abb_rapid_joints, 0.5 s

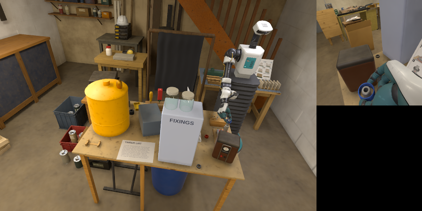R joints 33 1 80 1 -56 58, 686 -218 199, 49 51 -70, 73 -68 1, 20, tips 15 23 124, 15 72 125, 7 45 63, -10 43 56, -22 41 51. Torso joints 408. Base. Camera 1812 -612 1038, -81 -11 -57, -18 98 5
MoveAbsJ [32.7,1.2,80.3,1.1,-56.1,58.4], vmax, fine, tool0;
g_MoveTo 20.0;
Set_thumb [15.4,23.2,124.4];
Set_index [15.3,71.7,125.2];
Set_middle [6.5,44.6,63.2];
Set_ring [-10.0,43.1,56.1];
Set_little [-21.9,41.5,50.9];
Set_torso [408.3];
Set_base [0.0,0.0,0.0];

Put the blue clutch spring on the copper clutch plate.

MoveAbsJ [30.6,-1.0,75.9,-7.0,-50.0,65.7], vmax, fine, tool0;
g_MoveTo 5.0;
Set_thumb [16.0,32.6,122.8];
Set_index [16.3,62.3,123.4];
Set_middle [6.5,44.6,63.1];
Set_ring [-10.2,42.9,56.0];
Set_little [-21.4,41.0,51.2];
Set_base [-0.2,-0.2,0.0];
